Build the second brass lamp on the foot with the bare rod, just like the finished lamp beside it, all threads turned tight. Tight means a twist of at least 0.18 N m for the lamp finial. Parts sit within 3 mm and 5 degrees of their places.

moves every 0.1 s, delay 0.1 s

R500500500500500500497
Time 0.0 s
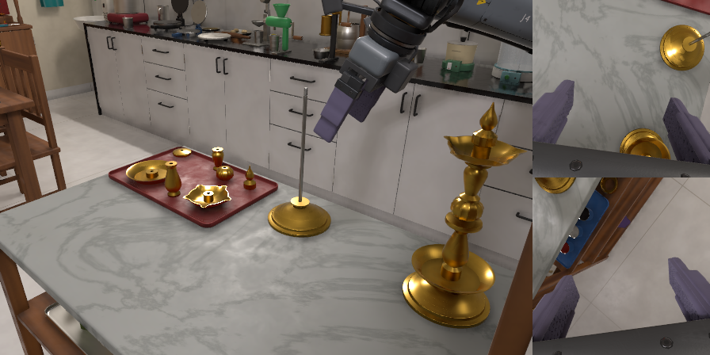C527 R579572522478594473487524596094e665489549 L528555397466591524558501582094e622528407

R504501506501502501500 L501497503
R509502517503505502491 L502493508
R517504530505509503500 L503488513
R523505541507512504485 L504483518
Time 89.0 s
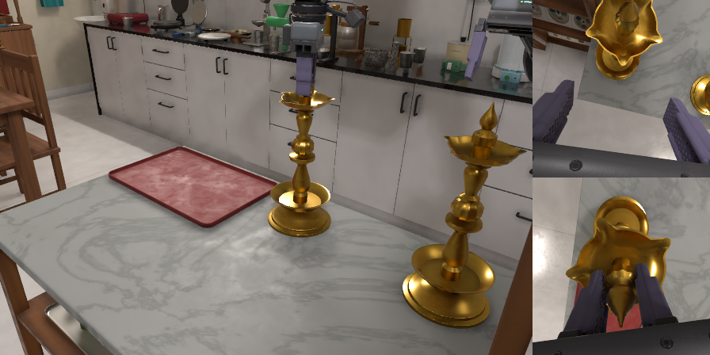C527 R521560460500600500471500404031e492461522 L595544419476591466419501559094e655547485

R499501501500548500500e498504501
R500501501500554500500e500502500
R500501501500556500500e498502501
R500501501500556500500e500500500
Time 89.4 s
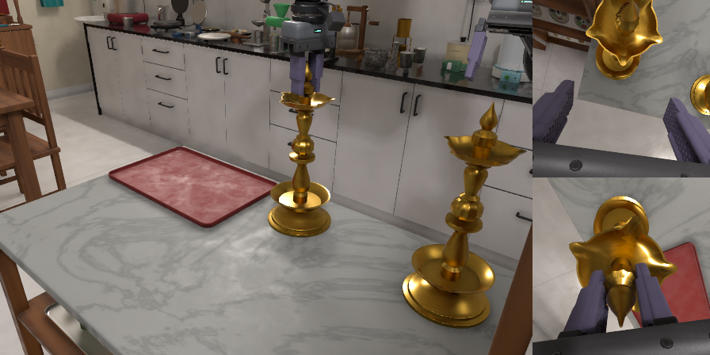C527 R521560461500600500408500460031e491463522 L595544419476591466419501559094e655547485

R499501500500557500500e500501500
R499501500500557500500e500499500
R499501500500556500500e500498500
R499501500500556500500e500501500
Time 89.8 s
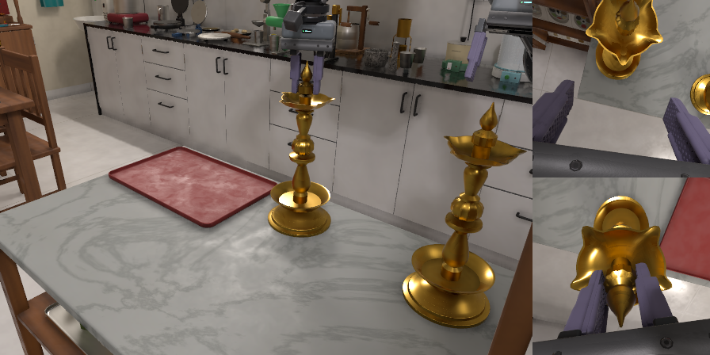C527 R521560461500600500410500544031e492463522 L595544419476591466419501559094e655547486

R499501500500557500500e500501500
R499501500500557500500e500499500
R499501500500556500500e500501500
R499501500500556500500e500501500
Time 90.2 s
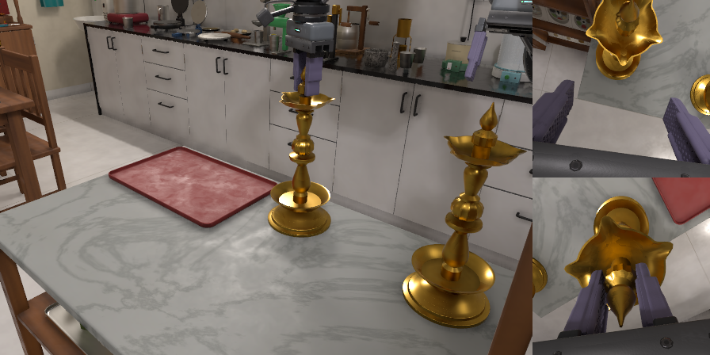C527 R522560460500600500475500597031e492463522 L595544419476591466419501559094e655547486

R499501500500556500500e500499500
R499501500500556500500e500501500
R499501500500556500500e500501500
R499501500500557500500e498503501
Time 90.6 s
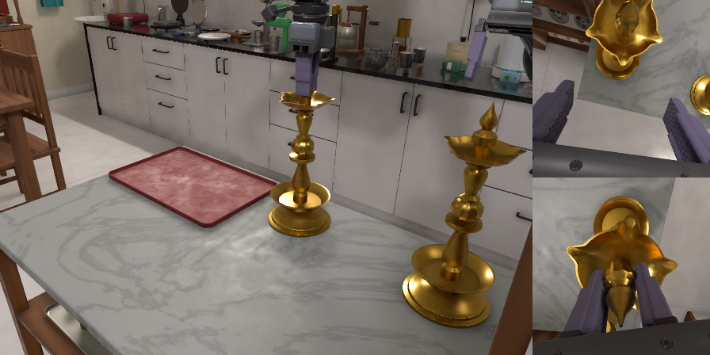C527 R522560460500600500548500588031e492463522 L595544419476591466419501559094e655547486

R498501500500557500500e501502500
R498501500500557500500e500498500
R498501500500556500500e500501500
R499501501500555500500e501501500
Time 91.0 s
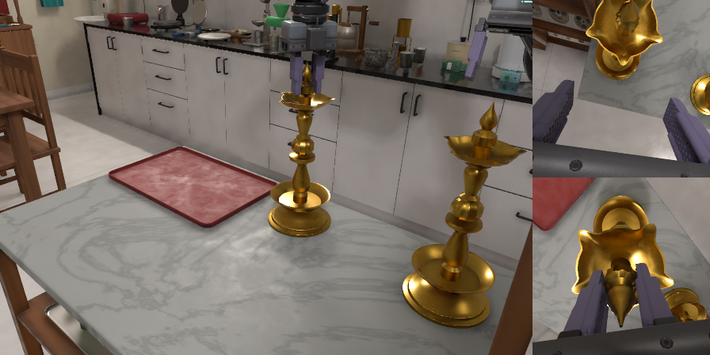C527 R521560460500600500600500509031e492463522 L595544419476591466419501559094e655546486

R499501501500550500500
R499501501500542500511e497508502
R499501501500525500500 Le500500500
R499501501500508500500
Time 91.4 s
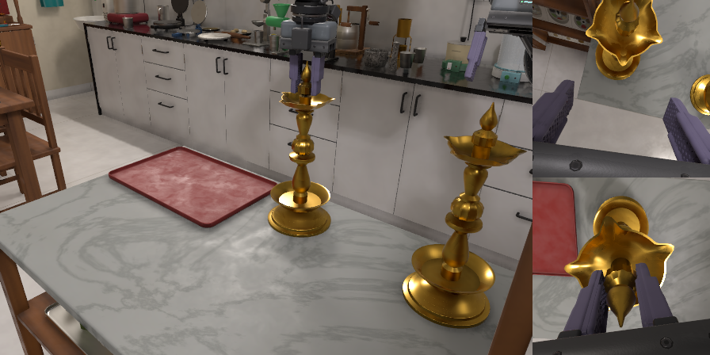C527 R521560460500600500587500451037e491465522 L595544419476591466419501559094e655547485

hold
R501501500500497500500
R501500500500481500500
R500499500500464500500
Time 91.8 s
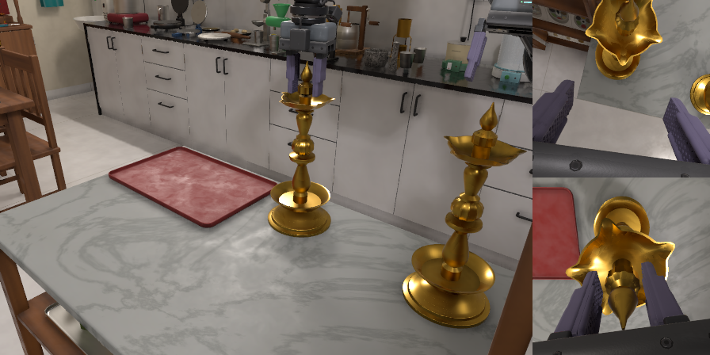C527 R521560460500600500592500461042e491464522 L595544419476591466419500559094e655547485

R500499500500453500500
R500500500500446500500e507484497
R500500500500443500500
R500500500500443500500
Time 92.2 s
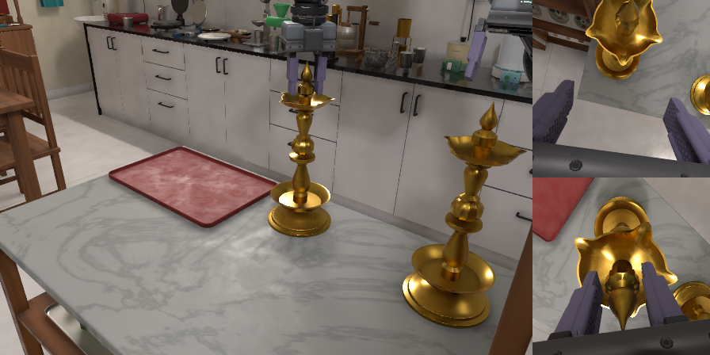C527 R521560460500600500592500538042e494458521 L595544419476591466419501559094e655547485

R500500500500443500500e508483498
R500500500500443500500
R500500500500443500500
R500500500500443500500
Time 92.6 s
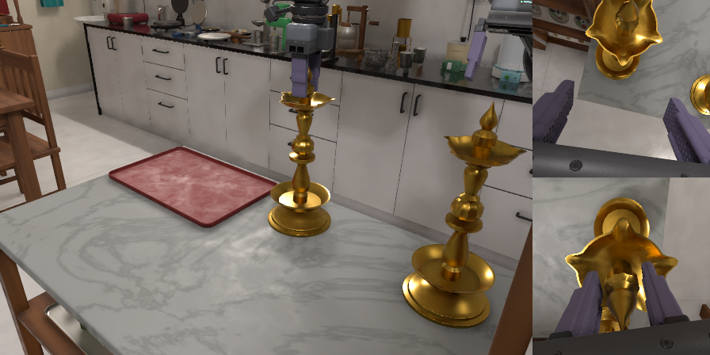C527 R521560460500600500530500595042e497451520 L595544419476591466419501559094e655547485

R500499500500443500500e505493499
R500499500500444500500e502496500
R500500500500444500500e500499500
R500500500500443500500e499501500
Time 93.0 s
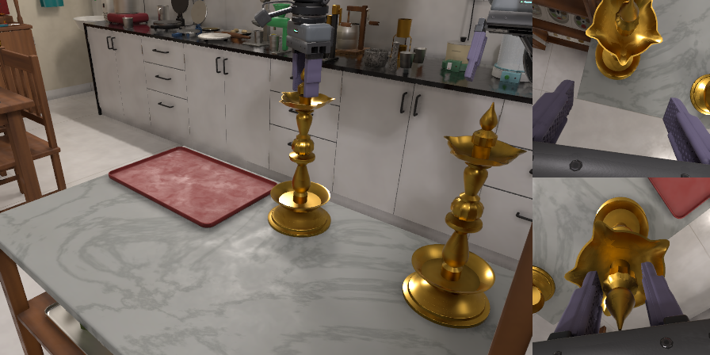C527 R521560461500600500456500590042e499449520 L595544419476591466419501559094e655547485

R500500500500443500500e497503501
R500500500500443500500e500500500
R500500500500443500500e501498500
R500500500500443500500e500500500
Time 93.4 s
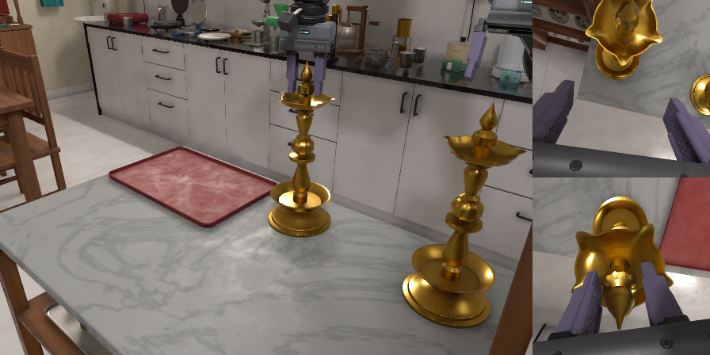C527 R521560460500600500401500512042e499449520 L595544419476591466419501559094e655547486

R500500500500443500500e500500500
R500500500500443500500e500500500
R500500500500443500500e499502500
R500500500500443500500e500500500
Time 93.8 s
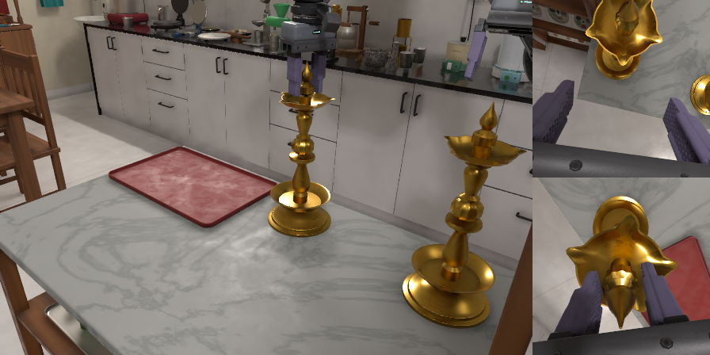C527 R521560460500600500420500440042e499449520 L595544419476591466419501559094e655547486

R500500500500443500500e501498500
R500500500500444500500e500500500
R500500500500450500500
R500500500500458500460
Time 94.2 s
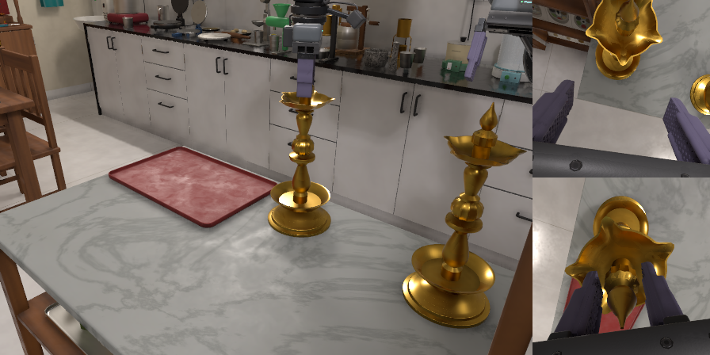C527 R521560460500600500501500400042e500448520 L595544419476591466419500559094e655547485

R500500500500475500460
R500500500501491500460
hold
hold
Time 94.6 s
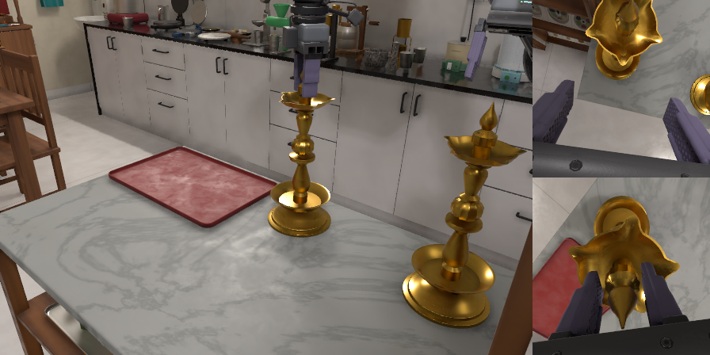C527 R521560460500600500524500403032e502446519 L595544419476591466419501559094e655547485

R500500501500501500468
hold
hold
R500500501500518500500
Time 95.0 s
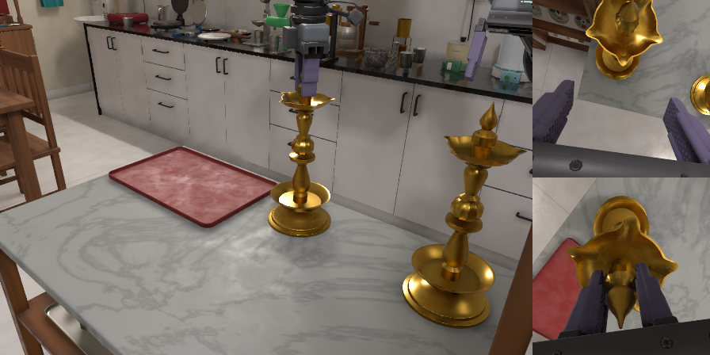C527 R521560460500600500523500403031e501446519 L595544419476591466419501559094e655547485

R500500501500538500500
R500500501500549500500
R500500500500554500500
R500500500500557500500
